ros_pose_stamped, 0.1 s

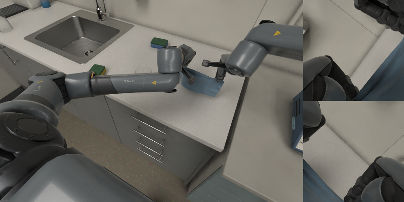R 648 36 124, 14 2 -99, 98 17 14, 0, tips 15 37 125, 23 47 124, 6 47 125, -14 43 56. L 644 188 119, 38 20 -90, -92 19 -34, 0, tips 16 -35 125, 24 -49 124, 6 -48 125, -14 -43 56. Camera 116 38 554, 53 31 -79, 50 -87 0
right_pose: {position: {x: 0.6478, y: 0.0355, z: 0.1244}, orientation: {x: 0.643, y: 0.763, z: 0.053, w: 0.049}}
right_gripper: {position: 0.0000}
right_thumb: {thumb_x: 0.0155, thumb_y: 0.0370, thumb_z: 0.1248}
right_index: {index_x: 0.0235, index_y: 0.0473, index_z: 0.1238}
right_middle: {middle_x: 0.0056, middle_y: 0.0471, middle_z: 0.1250}
right_ring: {ring_x: -0.0136, ring_y: 0.0428, ring_z: 0.0562}
left_pose: {position: {x: 0.6440, y: 0.1880, z: 0.1193}, orientation: {x: -0.635, y: 0.741, z: -0.047, w: 0.214}}
left_gripper: {position: 0.0000}
left_thumb: {thumb_x: 0.0159, thumb_y: -0.0354, thumb_z: 0.1247}
left_index: {index_x: 0.0236, index_y: -0.0486, index_z: 0.1243}
left_middle: {middle_x: 0.0056, middle_y: -0.0483, middle_z: 0.1247}
left_ring: {ring_x: -0.0136, ring_y: -0.0428, ring_z: 0.0563}

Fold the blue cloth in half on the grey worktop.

right_pose: {position: {x: 0.6453, y: 0.0350, z: 0.1242}, orientation: {x: 0.642, y: 0.762, z: 0.064, w: 0.058}}
right_thumb: {thumb_x: 0.0210, thumb_y: 0.0690, thumb_z: 0.1109}
right_index: {index_x: 0.0227, index_y: 0.0339, index_z: 0.1177}
right_middle: {middle_x: 0.0056, middle_y: 0.0337, middle_z: 0.1172}
right_ring: {ring_x: -0.0134, ring_y: 0.0424, ring_z: 0.0565}
left_pose: {position: {x: 0.6410, y: 0.1883, z: 0.1193}, orientation: {x: -0.642, y: 0.731, z: -0.060, w: 0.224}}
left_gripper: {position: 0.0004}
left_thumb: {thumb_x: 0.0203, thumb_y: -0.0680, thumb_z: 0.1102}
left_index: {index_x: 0.0228, index_y: -0.0334, index_z: 0.1176}
left_middle: {middle_x: 0.0056, middle_y: -0.0354, middle_z: 0.1163}
left_ring: {ring_x: -0.0134, ring_y: -0.0424, ring_z: 0.0566}
